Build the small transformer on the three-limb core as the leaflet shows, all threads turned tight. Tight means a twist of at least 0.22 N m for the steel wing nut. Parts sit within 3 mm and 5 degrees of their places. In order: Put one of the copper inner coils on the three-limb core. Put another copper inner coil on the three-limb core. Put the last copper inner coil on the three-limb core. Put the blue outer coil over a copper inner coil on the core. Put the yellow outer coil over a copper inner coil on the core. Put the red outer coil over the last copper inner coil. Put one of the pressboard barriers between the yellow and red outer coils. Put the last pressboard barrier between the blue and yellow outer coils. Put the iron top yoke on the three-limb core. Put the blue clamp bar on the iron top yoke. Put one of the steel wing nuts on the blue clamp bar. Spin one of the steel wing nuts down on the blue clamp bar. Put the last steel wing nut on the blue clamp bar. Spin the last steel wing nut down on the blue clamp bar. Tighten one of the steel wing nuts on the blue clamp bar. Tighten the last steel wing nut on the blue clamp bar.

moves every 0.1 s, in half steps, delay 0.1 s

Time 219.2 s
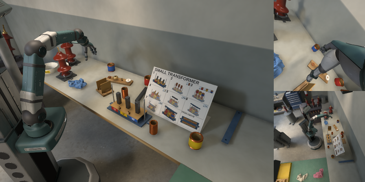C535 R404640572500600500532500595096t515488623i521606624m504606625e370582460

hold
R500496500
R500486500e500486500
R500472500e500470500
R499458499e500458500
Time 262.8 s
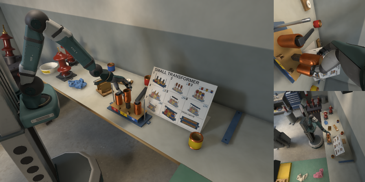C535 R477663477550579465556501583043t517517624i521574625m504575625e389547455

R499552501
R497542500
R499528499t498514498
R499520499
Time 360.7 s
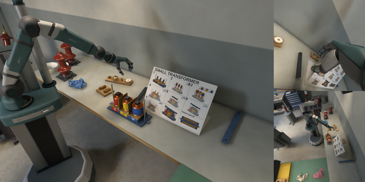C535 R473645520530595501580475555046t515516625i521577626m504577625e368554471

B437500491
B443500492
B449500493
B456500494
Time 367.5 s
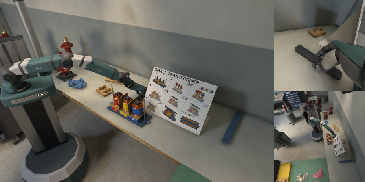C535 R502701523511593536595500470020t516529624i521564626m504563625e390614497

Rt502527491i499481494m500492497
Ri499482494m500492497
hold
Ri499481493
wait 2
R499482501
R496460501
R483430499
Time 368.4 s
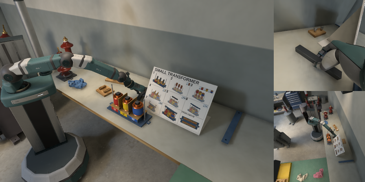C535 R501699523510593536595501470019t514530624i520564626m504563625e389611497

R462408495
R444396490
R434398488
R430402489
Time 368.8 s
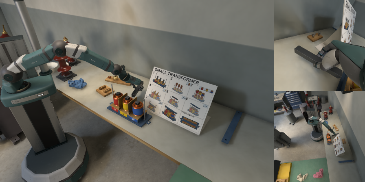C535 R493683522511593536595500470019t514530624i520564626m504563625e385594496

R428404491499498501500
R428404491
R427404489
R424406489500500500500
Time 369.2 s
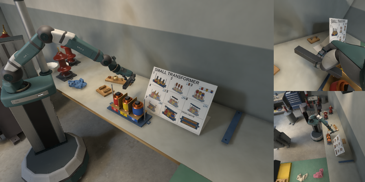C535 R479665520511593536596500471019t514530624i520564626m504563625e372572494

R421410489
R414424487
R406436484
R396454482t505525491i500482494
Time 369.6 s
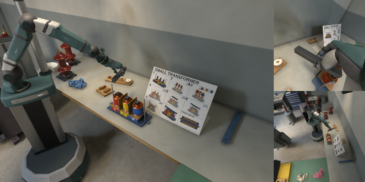C535 R459648517512593536596499471019t513530624i520564626m504563625e351553491

R390472482
R390494482
R390506482
R392514481
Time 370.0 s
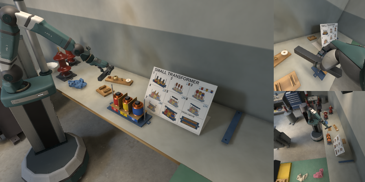C535 R440646513512593536596499471019t514530624i521564626m504563625e337546489

R394516481
R417514485
R441508490
R472500496t506526490m501491496
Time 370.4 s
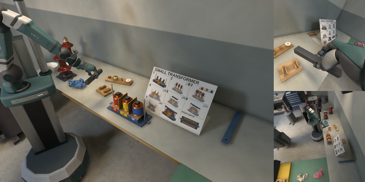C535 R420649510512593536596499471019t514530624i521563626m504563625e323542486

R490498498
hold
hold
hold
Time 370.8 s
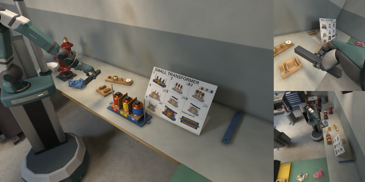C535 R418650509511593536596500471018t515530624i521564626m505563625e321541486

hold
hold
R499494501
hold
hold
R499494499
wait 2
B503500499
B511500496
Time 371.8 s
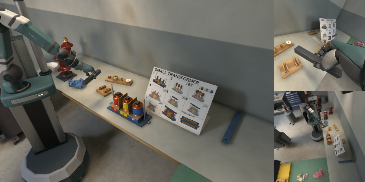C535 R418650509511593536596500471018t515530624i521564626m505563625e321541486

B523500492
B535500488
B546499485
B555499481
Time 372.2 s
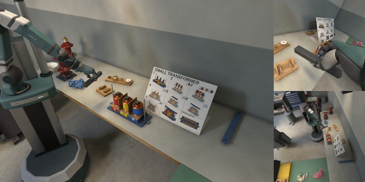C535 R422650500512593535595500469018t515530624i521564626m505563625e324541478

B562499480
B566499479
R499494499t505525491i499482493m500491496 B568499477
B568499477
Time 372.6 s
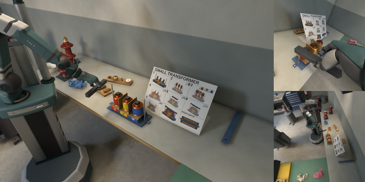C535 R434650471514593535593500463018t515530624i521564626m505563625e335541455

B565499478
B560499479
B552499482
R497494503 B543499486
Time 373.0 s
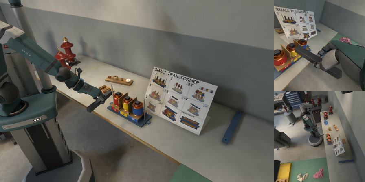C535 R444650438516593534591500458018t515530625i521564626m504563625e344541429

B532499490
B520500494
B509500499
B505500504
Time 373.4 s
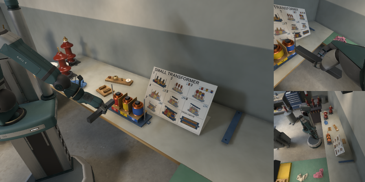C535 R449650420517593533589500455018t515530625i521564626m504563625e349541414

B508500511
B515500519
B522500527
B528501535
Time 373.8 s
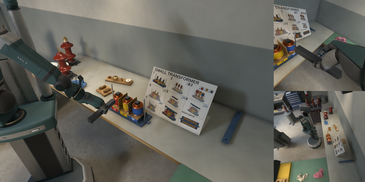C535 R451650421516593534591500458018t515530625i521564626m504563625e352541410

B533501543
R500496500 B539502549
B544502555
R500494500 B549503561
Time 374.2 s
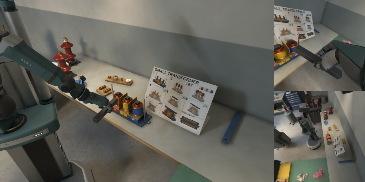C535 R455650423512593535595500468018t515530625i521564626m504563625e357541402

R499494501 B553503566
B557504571
R500496500 B561504575
B564505579
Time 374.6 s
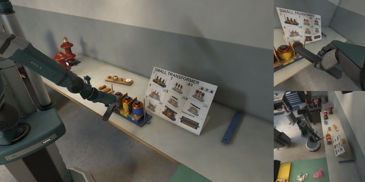C535 R464650428504593537599500489018t515530625i521564626m504563625e375541384

B566505582
B568505584
B570505585
B570506587
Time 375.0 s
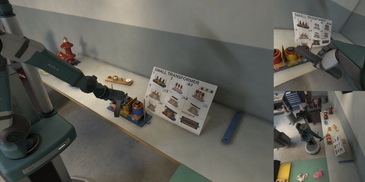C535 R473650435495593537599500513018t516530625i521564626m504563625e397541372

B570506587
B570506586
B569506584
B568506583
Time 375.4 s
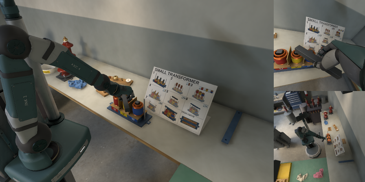C535 R479650444487593535594500535018t516530625i521564626m504563625e416541366

B566505580
B563505577
B559505573
B556504569
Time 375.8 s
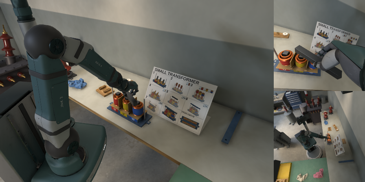C535 R483650455478593530581500558018t516530625i521564626m504563625e446541363

B552504562
B548503558
B543503552
B538503545
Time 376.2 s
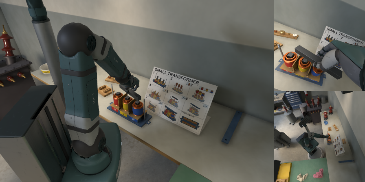C535 R485650463473593526570500571018t516530625i521564626m504563625e460541365

B532502539
B526502530
R500494497 B520501522
B514501515
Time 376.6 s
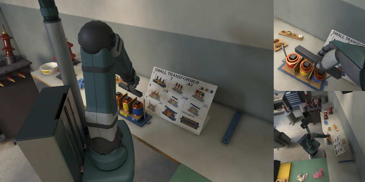C535 R485650469470593523561500580018t516530625i521564626m504563625e474541369

R501494499 B508501508
hold
hold
hold
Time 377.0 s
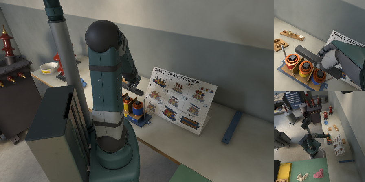C535 R486650470470593522559500581018t516530625i521564626m504563625e476541370

hold
hold
hold
hold
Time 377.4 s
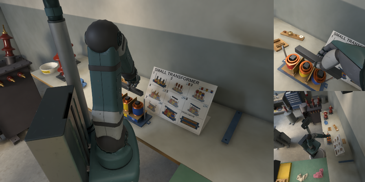C535 R486650470470593522559500581018t516530625i521564626m504563625e476541370

hold
R493506507501498501500
R483520514
R472540523503494503500
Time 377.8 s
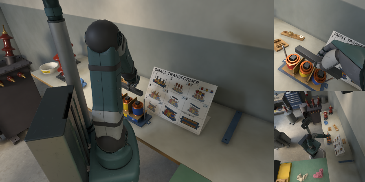C535 R485650470470593522559500581018t516530625i521564626m504563625e476542371

R468550527504494502500
R477548519
R490538507501498501500t503525491m500492496
R497518500
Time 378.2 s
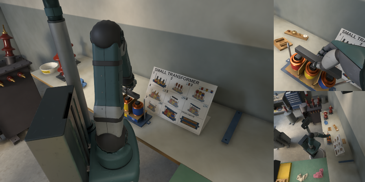C535 R479660476468592523556499583018t516530625i521564626m504563625e477545383

hold
hold
R500494497
hold
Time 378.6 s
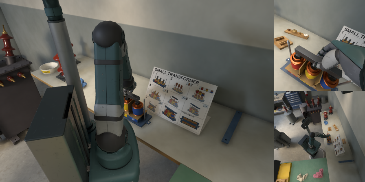C535 R479663476468592523556499583018t515530624i521564626m504563625e477546386

hold
hold
R500500500499498499500
R500506500
R499508499
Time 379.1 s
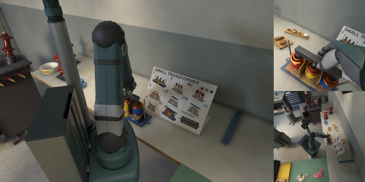C535 R479664476468592522555499583018t515530625i521564626m504563625e477546386

R499508499
R500508497
R501506499
R501502499
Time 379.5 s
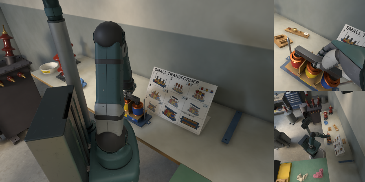C535 R479667476468592522555499583018t515530625i521564626m504563625e477547389

hold
hold
R499502499t502513496i500491497m500496498
Rt500499500i500499500m500499500
Rt500498500i500502500m500502500
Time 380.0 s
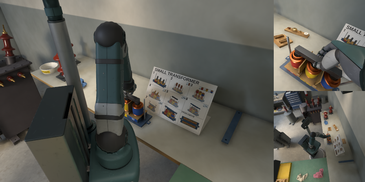C535 R479667476468592522555499583019t515530624i521564626m504563625e477547389

Rt500496500i500504500m500504500
Rt500490500i500510499m500510500
Rt500489500i500511499m500512500
Rt500493499i500506499m500507500
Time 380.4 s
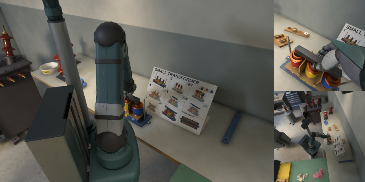C535 R479667476468592522555499583037t515521625i521573625m504572625e477547390

Rt500498500
Ri500499500
hold
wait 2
R500480500
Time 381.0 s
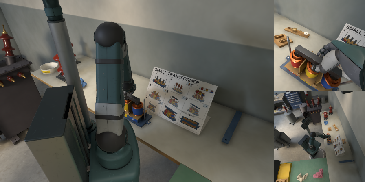C535 R479667476468592522555499583041t515519625i521575625m504575625e477547390

R504458496
R520436484500504500500
R538422473500510500500
R549416465499514501500
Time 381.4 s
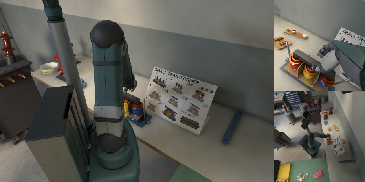C535 R483656473469592523558499581041t515519625i521575625m504575625e477543377

R552418462499514501500t501494500i500506500m500506500
R545436469499512499500t501491500i500509500m500508500
R533456480499508499500
R519478491
